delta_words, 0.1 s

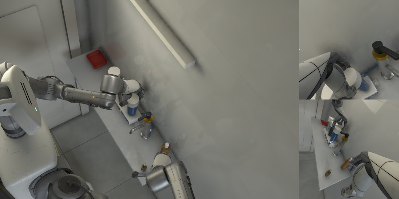R 146 1418 489, -1 100 0, 30 0 95, 60, tips 12 13 134, 26 88 135, 7 89 135, -11 43 71. L 38 1433 830, -1 100 0, -82 0 -57, 52, tips 13 -17 134, 25 -85 135, 7 -85 135, -11 -43 69. Base. Camera 1600, 7 86 50, 100 -8 0

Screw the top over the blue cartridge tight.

R away 1 tipaway 0 open 1t500500500m500500500r500500500 L away 1 cw 20 close 15t502474495i499515498m500514497r500500497 B500500500
